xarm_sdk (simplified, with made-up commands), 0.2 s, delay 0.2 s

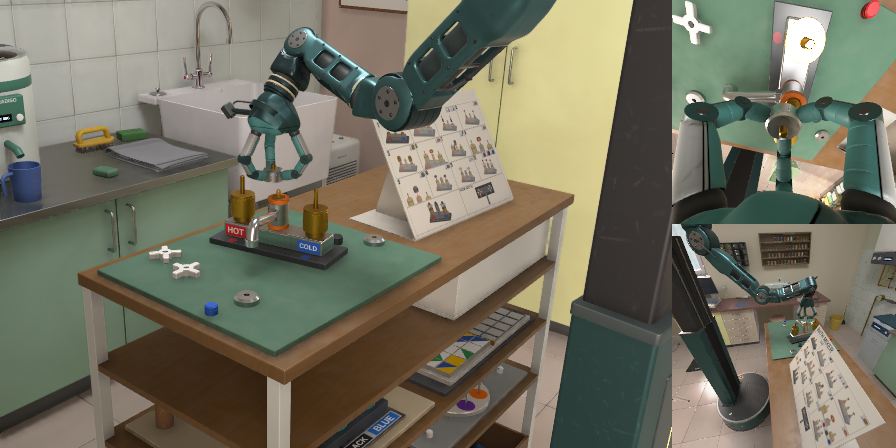R 581 29 156, 0 1 -100, -7 -100 -1, 32, tips 0 -25 136, 21 12 135, -21 12 136. Base. Camera -417 900 568, 65 -68 -35, -71 -70 4
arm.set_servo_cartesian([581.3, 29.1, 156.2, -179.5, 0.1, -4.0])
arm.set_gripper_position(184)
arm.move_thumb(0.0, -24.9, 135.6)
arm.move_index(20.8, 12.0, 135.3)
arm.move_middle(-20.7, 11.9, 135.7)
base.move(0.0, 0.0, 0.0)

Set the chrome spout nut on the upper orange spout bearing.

arm.set_servo_cartesian([584.0, 13.8, 160.4, -180.0, 0.2, -1.8])
arm.set_gripper_position(98)
arm.move_thumb(0.0, -13.0, 128.6)
arm.move_index(4.8, 3.0, 124.4)
arm.move_middle(-3.7, 2.0, 124.5)
